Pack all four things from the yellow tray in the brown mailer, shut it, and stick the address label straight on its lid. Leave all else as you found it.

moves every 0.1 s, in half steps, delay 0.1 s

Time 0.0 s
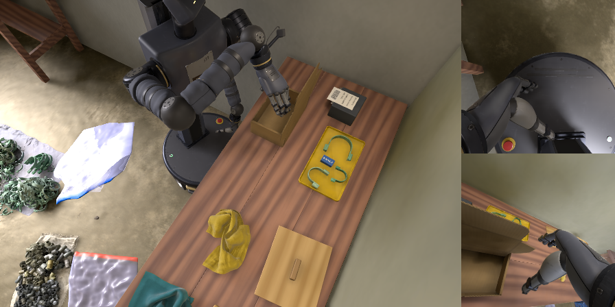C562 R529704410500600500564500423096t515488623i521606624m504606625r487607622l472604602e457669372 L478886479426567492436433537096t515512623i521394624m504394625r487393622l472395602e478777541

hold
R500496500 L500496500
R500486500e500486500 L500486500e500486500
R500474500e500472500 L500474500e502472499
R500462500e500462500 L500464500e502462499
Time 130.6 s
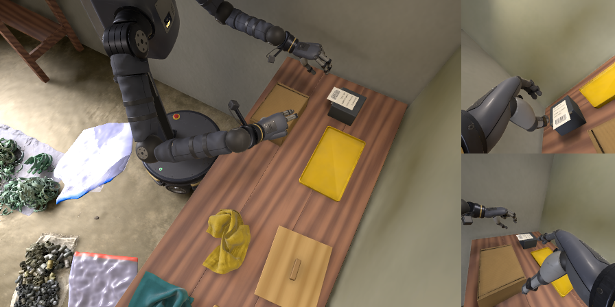C562 R530713394522578558591462516096t515488623i524606624m506606625r490541566l478539559e425715370 L583728461560575473438565544047t515484624i524422625m506422625r490460566l479461559e486722544

R490484489514498493500 L547518507481508494500
L522510504
R497498499
hold
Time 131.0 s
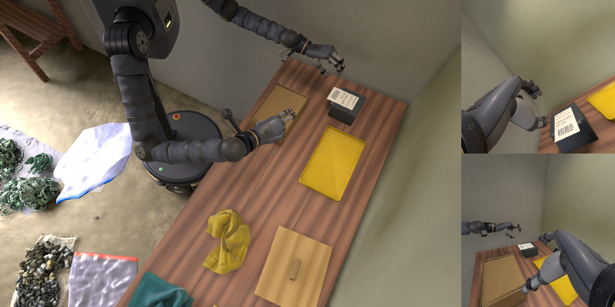C562 R528709392526570566588454513096t515488623i524606624m506606625r490541566l478539559e423717372 L594731462561568460443573538047t515484624i524422625m506422625r490460566l479461559e491718543

hold
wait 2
R500502500 L500504500
R500514500e500514500 L500516500e503512501
R500530500e500532500 L500530500e502530504
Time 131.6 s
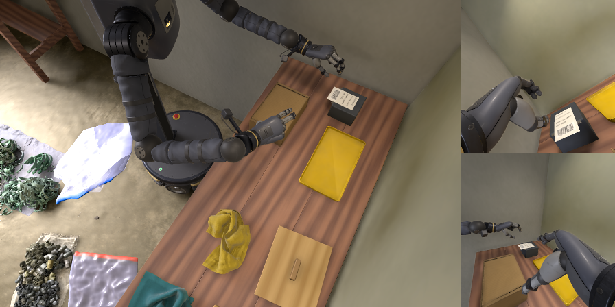C562 R528709392526570566588455513096t515488623i524606624m506606625r490541566l478539559e424717372 L594731462561568460443573538047t515484624i524422625m506422625r490460566l479461559e490718542

R501544502e500542500 L500544500e500542500
R503552501e497544504 L502552499e498544496
R500546500e499542503 L500546500e498542496
R498540501e498540501 L498540501e499542498
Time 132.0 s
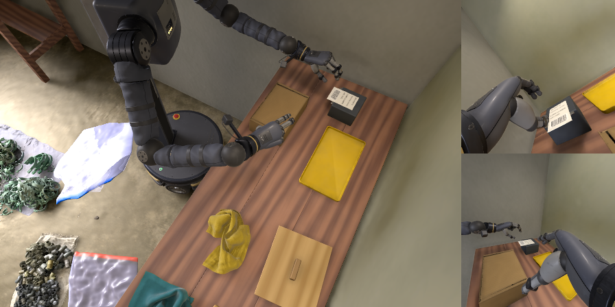C562 R528719392526570566588455513096t515488623i524606624m506606625r490541566l478539559e423725372 L594741462561568460443573538047t515484624i524422625m506422625r490460566l479461559e490726542

R498538501e500540500 L498538501e500540500
R500538500e500540500 L500538500e500540500
R502536499e502540499 L500536500e501540502
R500540500e500540500 L500540500e501540502
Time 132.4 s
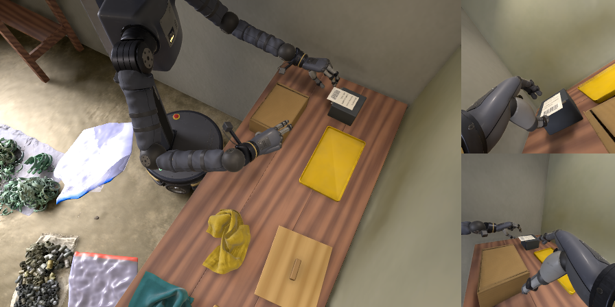C562 R528728392526570566588455513096t515488623i524606624m506606625r490541566l478539559e423734372 L594750462561568460443573538047t515484624i524422625m506422625r490460566l479461559e490735542

R498536501e499538498 L500536500e501538502
R500524500e502534495 L500524500e505534504
hold
hold
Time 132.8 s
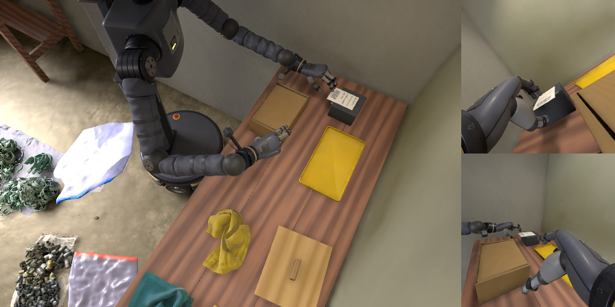C562 R528735392526570566588455513096t515488623i524606624m506606625r490541566l478539559e424743372 L594757462561568460443573538047t515484624i524422625m506422625r490460566l479461559e491744543

R498500501
hold
hold
L514504493t500495500i500505500m500505500
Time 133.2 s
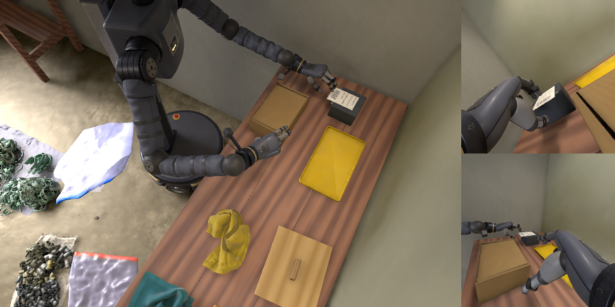C562 R528735392526570566588455513096t515488623i524606624m506606625r490541566l478539559e424743371 L594757462561568460443573538047t515484624i524422625m506422625r490460566l479461559e491744543

L527506486500502500500
L530504484t500495500i500505500m500505500
L527504488t500495500i500505500m500505500
L514502493t500496500i500505500m500505500
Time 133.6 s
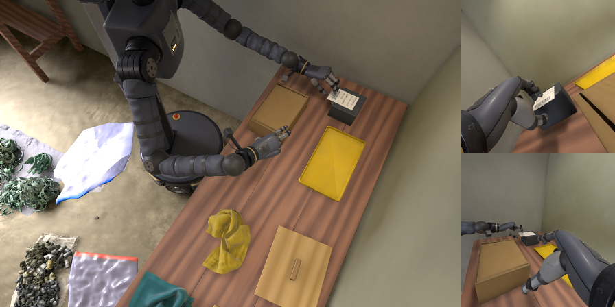C562 R528735392526570566588455513096t515488623i524606624m506606625r490541566l478539559e424743371 L599758460561568459443573538038t515480625i524427625m506427625r490460566l479461559e494741539

L503500496t500496500i500505500m500505500
L500500500t500495500i500505500m500505500
Lt500495500i500505500m500505500
Lt500495500i500505500m500505500
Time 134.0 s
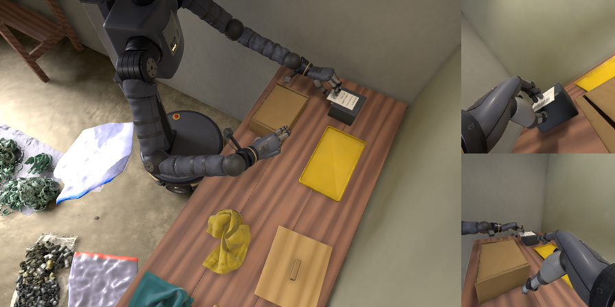C562 R528735392526570566588455513096t515488623i524606624m506606625r490541566l478539559e424743371 L601758458561568459443573538027t515475625i524433625m506433625r490460566l479461559e496739537

Lt500495500i500505500m500505500
Lt500495500i500505500m500505500
Lt499495500i500505500m500505500
Lt499495500i500505500m500506500
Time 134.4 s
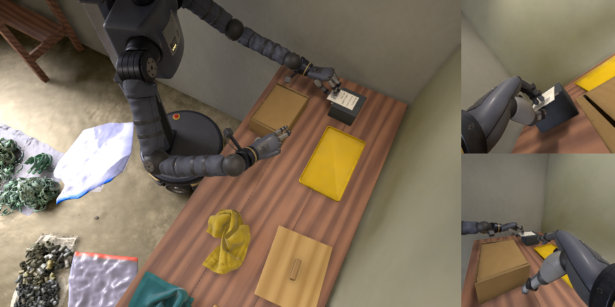C562 R528735392526570566588455513096t515488623i524606624m506606625r490541566l478539559e424743371 L601758458561568459443573538015t516469625i524439625m506439626r490460566l479461559e496739537

Lt500495500i500505500m500506500
Lt500495500i500506500m500501500
Lt500499500i500506500
Lt501494498i499503499m500505498
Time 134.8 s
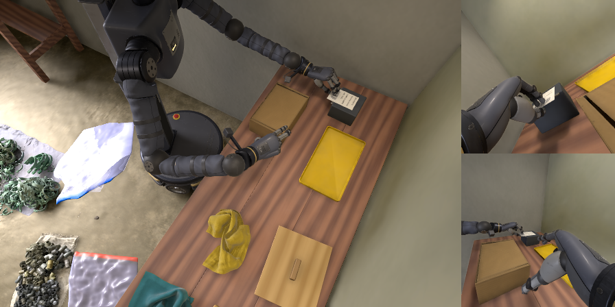C562 R528735392526570566588455513096t515488623i524606624m506606625r490541566l478539559e424743371 L601758459561568459443573538006t515465625i524444626m506443627r490460566l479461559e496739537

Lt501486495i498506497m499508497r500499498l500499498
Lt502477491i497509495m499511495r500500497l500500497
L500504500500500500500t503477491i498510495m499512494
Lt503483493i498511495m499513493r500500497l501500498
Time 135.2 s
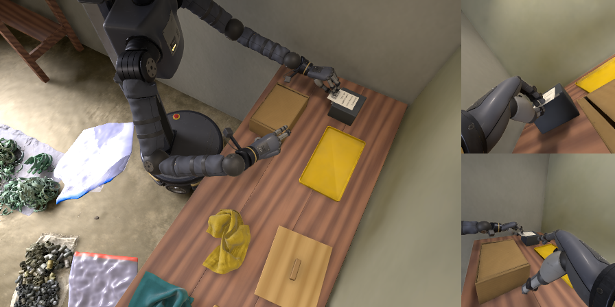C562 R528735392526570566588455513096t515488623i524606624m506606625r490541566l478539559e424743371 L601757459561568459444574538001t515461623i524445626m506444626r490459564l479461558e496739537

L500508500t503486495i497512495r500500497l501499498
L496494505500500500500m499513493l501499498
L489478508498500496500r500500497l500500498
L481454512494500492500l500500498
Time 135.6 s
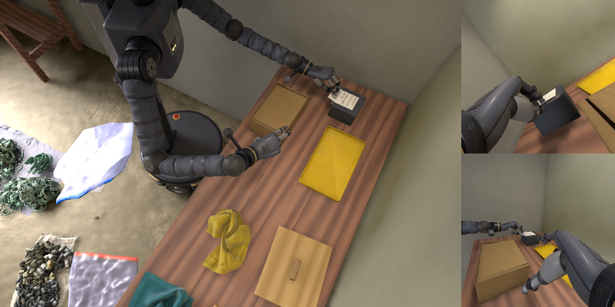C562 R528736392526570566588455513096t515488623i524606624m506606625r490541566l478539559e424743371 L601756458562567459445574538000t515458623i523445625m505445625r491460561l479460555e495740537

L477432517491500487500
L474418516489500483500t502486494m501508496r499499498l500499498
L471414513489500483500
L450430499491500487500
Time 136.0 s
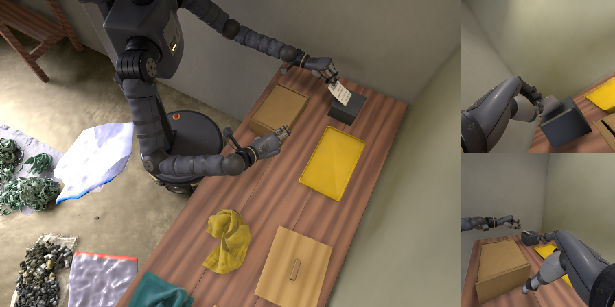C562 R528735392526570566588455513096t515488623i524606624m506606625r490541566l478539559e424743371 L596743461567558455452581533000t515458623i522447625m505448624r490460559l479460553e492743542

L424452484494498492500t501487494r500499498l500499499
L408474472497498495500
L404488465498498496500
L405496462
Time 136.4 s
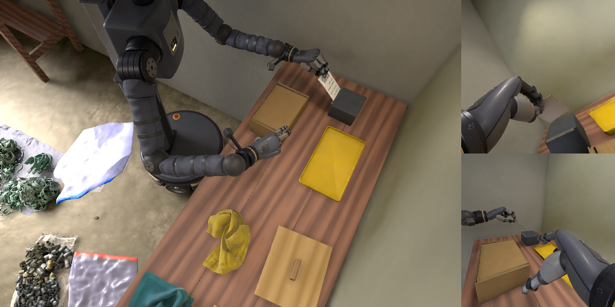C562 R528735392526570566588455513096t515488623i524606624m506606625r490541566l478539559e424743371 L581731459572551453457586528000t515458623i522447625m506448624r490458557l478459551e481752541

L405498462500498500500r500498499
L403496463500496500500e426532462
L403496463e425526465
L406496464499498498500e435518476
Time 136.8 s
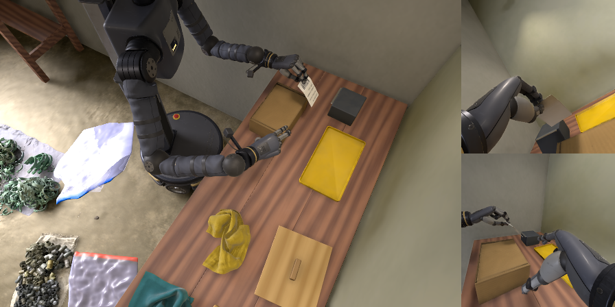C562 R528735392526570566588455513096t515488623i524606624m506606625r490541566l478539559e424743371 L560730451573551454457586527000t515458623i522447625m506448624r490457556l478458551e465760533

L412496465e450512490
L429498472500498500500e470508498
L449498481e483504502
L475500491e493502504
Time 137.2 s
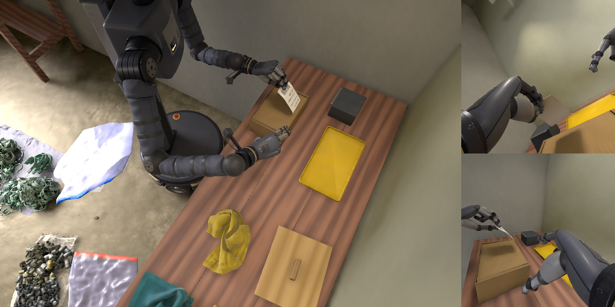C562 R528735392526570566588455513096t515488623i524606624m506606625r490541566l478539559e424743371 L541729444574550455457587526000t515458623i522447625m506448624r490457556l478458551e453763530

L494500497t500487495e499500503
Le503500501
hold
L500502500500502500500
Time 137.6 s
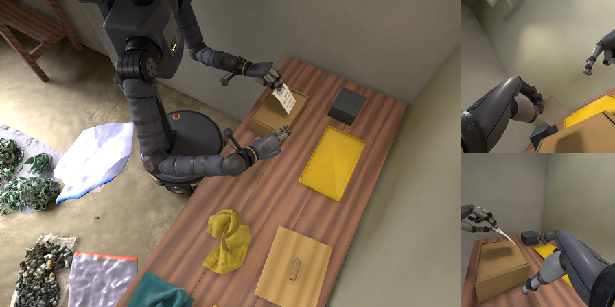C562 R528735392526570566588455513096t515488623i524606624m506606625r490541566l478539559e424743371 L537729442574550455457587526000t515458623i522447625m506448624r490457556l478458551e452763530

L501516502502508499500
L504532503505512497500
L505542504504510495500
L501546502
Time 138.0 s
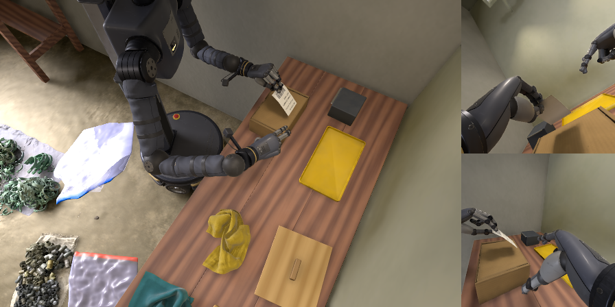C562 R528735392526570566588455513096t515488623i524606624m506606625r490541566l478539559e424743371 L538732442572550453459586530000t515458623i522448625m506448624r490457556l478458551e454763534

L493548504500502500500
L484544508
L482544514
L483542511
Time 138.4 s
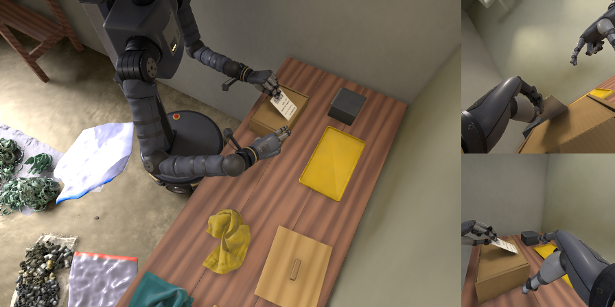C562 R528735392526570566588455513096t515488623i524606624m506606625r490541566l478539559e424743371 L536743443572550451461587531000t515458623i522448625m506448624r490457556l478458551e447765536

L487538509
L489530506
L495516503
L498506501
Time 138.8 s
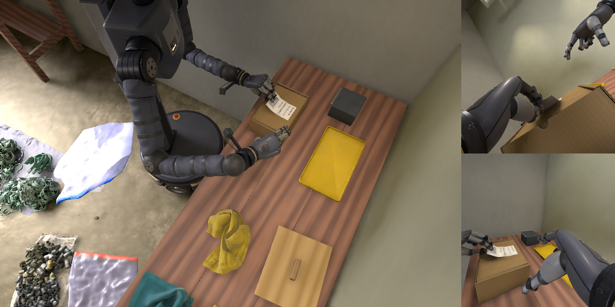C562 R528735392526570566588455513096t515488623i524606624m506606625r490541566l478539559e424743371 L533751445572550451461587531000t515458623i522448625m506448624r490457556l478458551e437766534

hold
hold
hold
Lt499487495m499509495
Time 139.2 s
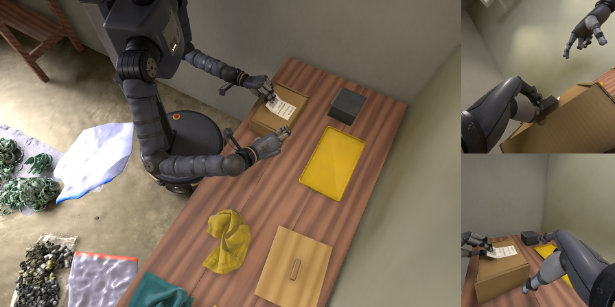C562 R528735392526570566588455513096t515488623i524606624m506606625r490541566l478539559e424743371 L533752445572550451461587531000t515458623i522448625m506448624r490457556l478458551e436766534

L501498502
hold
L501498502
hold
